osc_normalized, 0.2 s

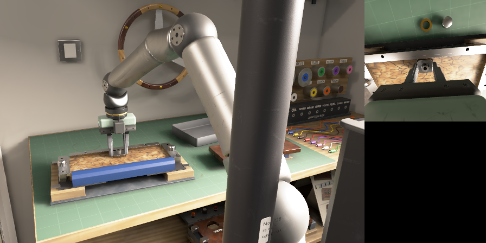R 620 112 913, 1 0 -100, -9 -100 0, 37. Base. Camera -284 346 1333, 84 -43 -32, -45 -89 2

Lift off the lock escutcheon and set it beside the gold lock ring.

[0.004, -0.001, 0.082, 0.000, 0.000, 0.000, 0.52, 0.000, 0.000, 0.000]
